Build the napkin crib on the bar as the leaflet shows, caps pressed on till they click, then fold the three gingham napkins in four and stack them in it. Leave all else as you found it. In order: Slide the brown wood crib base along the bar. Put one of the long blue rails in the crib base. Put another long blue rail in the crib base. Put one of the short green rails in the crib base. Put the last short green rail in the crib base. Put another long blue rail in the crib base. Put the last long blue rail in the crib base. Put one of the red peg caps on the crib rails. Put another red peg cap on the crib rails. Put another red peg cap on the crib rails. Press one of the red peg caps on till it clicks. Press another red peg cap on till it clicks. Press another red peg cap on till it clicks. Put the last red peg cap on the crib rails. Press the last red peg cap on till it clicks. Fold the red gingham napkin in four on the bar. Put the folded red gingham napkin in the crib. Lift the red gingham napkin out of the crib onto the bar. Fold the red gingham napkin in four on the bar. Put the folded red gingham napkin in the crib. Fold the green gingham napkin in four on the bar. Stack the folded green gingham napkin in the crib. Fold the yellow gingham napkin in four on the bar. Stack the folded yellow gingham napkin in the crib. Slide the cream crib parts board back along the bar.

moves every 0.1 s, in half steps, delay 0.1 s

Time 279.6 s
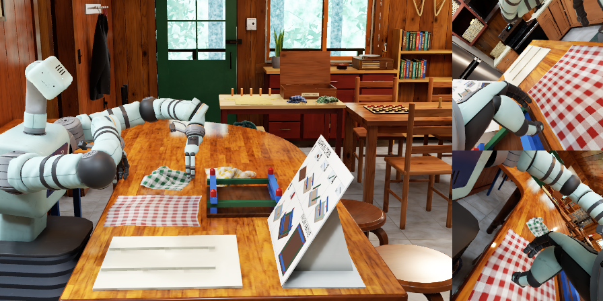C513 R414620674500600500520500598040t513513604i518565605m504566605e414584579 L470619685499600500499500600039t513487604i517435605m504435605e421581766

R471562521500472500500 L498570469
R478560515500480500500 L493564479e525550449
R485556510500490500500 L489556489
R487546504 L489540495
R492532503 L486526496
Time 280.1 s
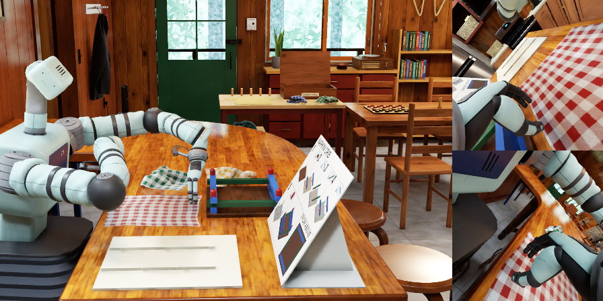C513 R409636678499600500500500600040t513513604i518565605m504566605e418599584 L472637679500600500499500600039t513487604i517435605m504435605e424590761

R494516503 L484514496
hold
hold
L484500496
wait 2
R496502503
hold
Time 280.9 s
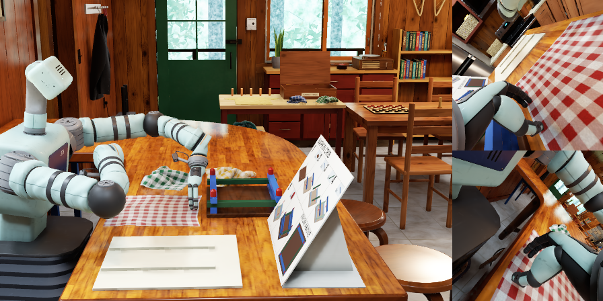C513 R409640678500600500499500600040t513513604i518565605m504566605e417603583 L472640679500600500499500600039t513487604i517435605m504435605e424592761

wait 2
R494502503 L484502496
R494504503 L484504496
R496506503
L484504496
R494506503
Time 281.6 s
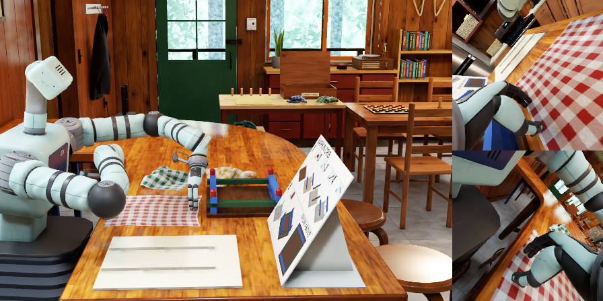C513 R409641678500600500499500600040t513513604i518565605m504566605e417603584 L472641679500600500499500600039t513487604i517435605m504435605e424592761

L485504494
R494506503 L487504494
R494506503 L486504496
hold
hold
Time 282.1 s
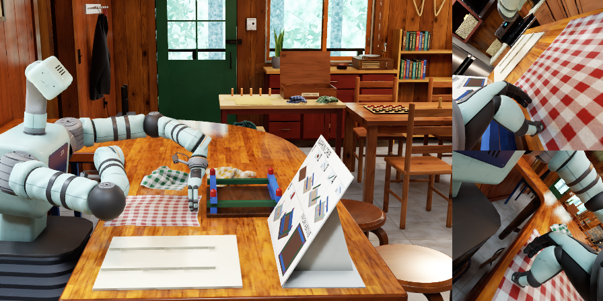C513 R409642678500600500500500600040t513513604i518565605m504566605e417604584 L472642679500600500499500600039t513487604i517435605m504435605e425593761

hold
L484502496
R494504503 L484504496
R494506503
R494506503 L485502494
R494506503 L485502494
